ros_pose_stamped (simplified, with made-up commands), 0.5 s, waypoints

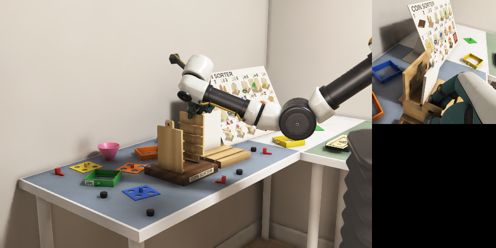R 590 -424 187, 40 -23 -89, -46 -89 3, 3, tips 15 38 125, 23 58 125, 6 56 126, -10 43 56, -22 42 51. Base. Camera 339 992 516, 18 -95 -24, -98 -19 -1
pose: {position: {x: 0.5902, y: -0.4244, z: 0.1874}, orientation: {x: 0.945, y: -0.224, z: 0.228, w: 0.070}}
gripper: {position: 0.0034}
thumb: {thumb_x: 0.0146, thumb_y: 0.0385, thumb_z: 0.1248}
index: {index_x: 0.0232, index_y: 0.0576, index_z: 0.1251}
middle: {middle_x: 0.0060, middle_y: 0.0561, middle_z: 0.1255}
ring: {ring_x: -0.0100, ring_y: 0.0430, ring_z: 0.0558}
little: {little_x: -0.0218, little_y: 0.0415, little_z: 0.0506}
base: {forward: 0.0000, left: 0.0000, turn_left: 0.000}

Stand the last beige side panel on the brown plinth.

pose: {position: {x: 0.5907, y: -0.4241, z: 0.1806}, orientation: {x: 0.946, y: -0.219, z: 0.229, w: 0.073}}
gripper: {position: 0.0000}
thumb: {thumb_x: 0.0145, thumb_y: 0.0506, thumb_z: 0.1208}
index: {index_x: 0.0227, index_y: 0.0531, index_z: 0.1239}
middle: {middle_x: 0.0055, middle_y: 0.0485, middle_z: 0.1218}
ring: {ring_x: -0.0101, ring_y: 0.0432, ring_z: 0.0557}
little: {little_x: -0.0211, little_y: 0.0408, little_z: 0.0513}
base: {forward: 0.0000, left: -0.0001, turn_left: 0.000}
